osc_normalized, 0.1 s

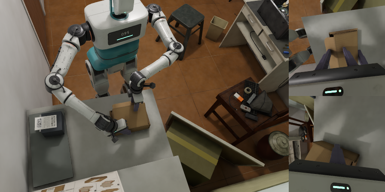R 577 -172 887, 14 54 -83, -18 -81 -56, 0. L 466 -83 971, 6 -1 -100, 97 -23 6, 50. Base. Camera 947 -442 2144, -38 33 -87, 48 87 12

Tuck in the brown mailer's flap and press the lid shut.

[-0.007, -0.001, 0.000, 0.000, 0.000, 0.000, 1.00, 0.011, -0.004, 0.006, -0.009, -0.043, 0.000, 0.33, 0.000, 0.000, 0.000]
